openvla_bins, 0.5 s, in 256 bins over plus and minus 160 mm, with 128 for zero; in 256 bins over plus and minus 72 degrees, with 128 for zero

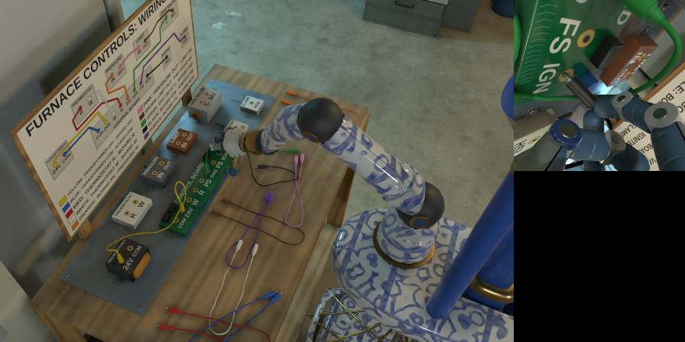R -124 -87 1575, -62 -2 79, -56 -68 -46, 12, tips 0 28 102, 7 0 142, -6 -2 140. Base. Camera 2071, 1 -63 -77

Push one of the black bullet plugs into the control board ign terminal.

134 135 131 128 128 128 30 128 128 127 128 128 128 128 128 128 128 128 128
